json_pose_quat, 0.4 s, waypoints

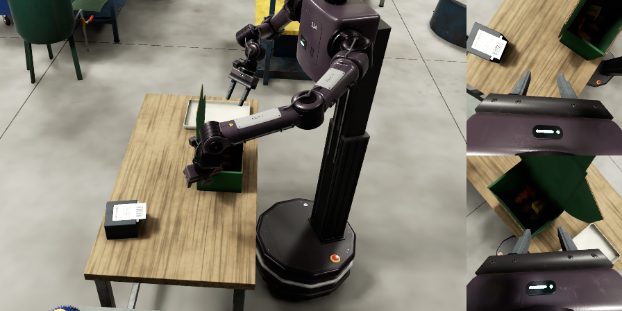R 374 -128 251, 45 25 -86, 58 -81 7, 55. L 624 291 237, 8 -46 -88, -99 -17 0, 55. Base. Camera 867 1425 1332, -23 -73 -65, -96 28 3
{"right": {"position": [0.374, -0.128, 0.251], "rotation": [0.048, -0.916, -0.301, -0.261], "gripper": 0.055}, "left": {"position": [0.624, 0.291, 0.237], "rotation": [0.155, 0.743, -0.625, 0.184], "gripper": 0.055}, "base": [0.000, 0.000, 0.000]}

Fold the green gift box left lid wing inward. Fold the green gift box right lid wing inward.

{"right": {"position": [0.368, -0.124, 0.254], "rotation": [0.046, -0.915, -0.301, -0.264]}, "left": {"position": [0.617, 0.295, 0.240], "rotation": [0.155, 0.742, -0.625, 0.186]}, "base": [-0.050, 0.077, -0.184]}
